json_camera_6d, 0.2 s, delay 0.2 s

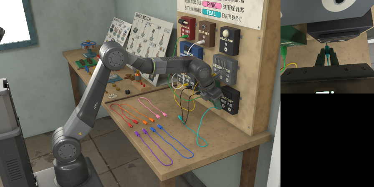R 358 57 1346, 47 70 54, 40 37 -84, 13. Base. Camera 1541, -6 -91 -42
{"arm": {"position": [0.358, 0.057, 1.346], "rotation": [0.785, -0.610, 0.108, 0.404, 0.372, -0.836], "gripper": 0.013}, "base": [0.000, 0.000, 0.000]}

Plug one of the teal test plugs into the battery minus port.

{"arm": {"position": [0.362, 0.054, 1.344], "rotation": [0.779, -0.619, 0.102, 0.405, 0.371, -0.836], "gripper": 0.000}, "base": [0.000, 0.000, 0.000]}
